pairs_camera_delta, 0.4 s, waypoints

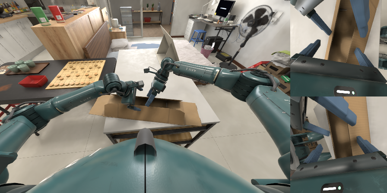R 19 15 547, -46 80 39, 8 -40 91, 110. L -32 15 549, 46 32 83, -9 94 -32, 110. Base. Head 0 48. Camera 506, 0 -67 -74

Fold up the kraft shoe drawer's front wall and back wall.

R: position x=-2 y=+18 z=+3 rotation rx=-1.6 ry=+0.0 rz=-0.3 | L: position x=+1 y=+1 z=+18 rotation rx=+1.1 ry=-0.3 rz=+0.2 grip=+1 | base forward=+0 left=+0 turn_left=+0.0
